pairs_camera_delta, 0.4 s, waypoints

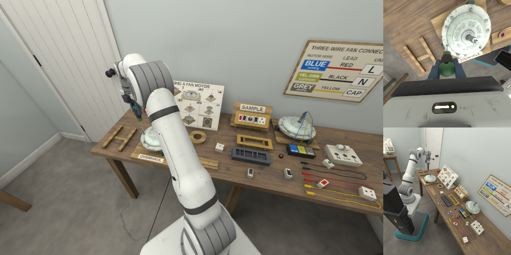R -293 -88 807, 0 74 68, 85 36 -39, 31. Base. Head -35 43. Camera 706, 0 -74 -68

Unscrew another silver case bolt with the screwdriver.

position x=+0 y=+1 z=+2 rotation rx=+0.1 ry=+35.7 rz=+33.3 grip=-9 | base forward=+0 left=+0 turn_left=+0.0
